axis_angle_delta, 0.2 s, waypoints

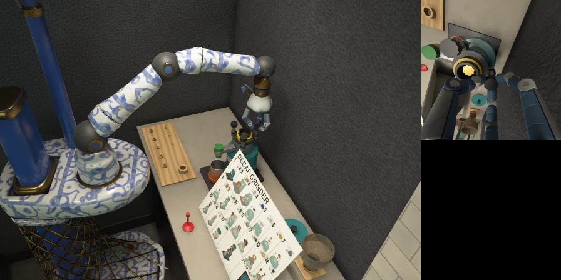R 641 135 1052, 0 -2 -100, 100 6 0, 20, tips 0 -18 146, 17 9 146, -14 11 146. Base. Camera 376 -935 1957, 6 74 -67, 100 -6 2

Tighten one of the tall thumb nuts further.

position: 0.0 0.1 0.1; rotation: 0.04 -0.01 -1.00 6.5; gripper: 0.6; thumb: 0.0 2.6 -1.5; index: -3.5 -1.4 -2.5; middle: 2.6 -2.3 -2.2
base: 0.0 0.1 0.0
